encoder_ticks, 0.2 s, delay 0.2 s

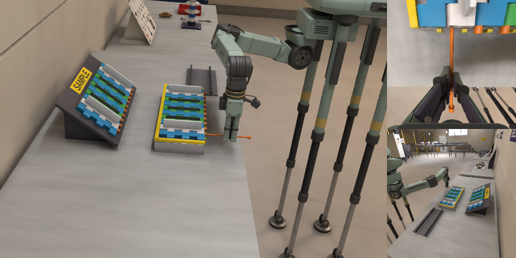R joints -19 105 -92 79 -75 91 -81, 532 506 48, 0 0 -100, -2 -100 0, 4. Torso joints 620. Base. Camera 716 1834 769, -4 -88 -47, -100 1 7
1837,3239,1004,2948,1192,3083,1123,4,620,0,0,2048

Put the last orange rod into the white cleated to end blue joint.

1839,3232,999,2889,1184,3091,1063,0,620,0,0,2048
